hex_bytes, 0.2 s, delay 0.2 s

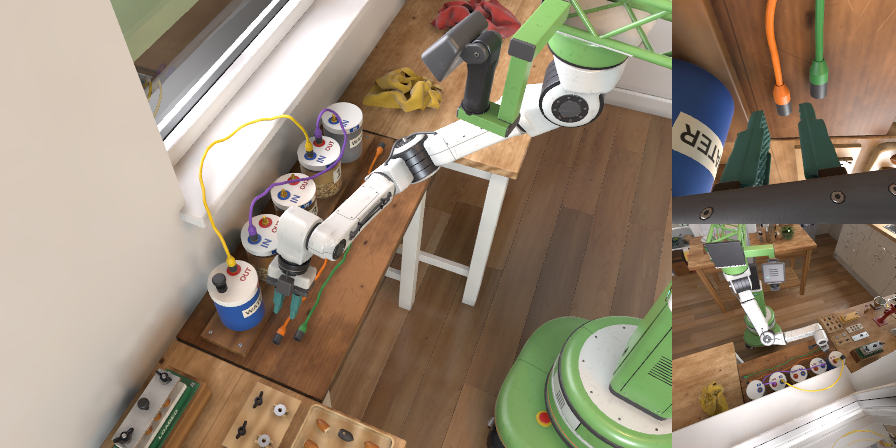R -165 1161 680, -21 93 -29, 93 10 -35, 28. Base. Camera 2041, -4 78 62, 100 5 0

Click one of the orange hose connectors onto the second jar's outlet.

7F87FE82A800800800B4A800800800
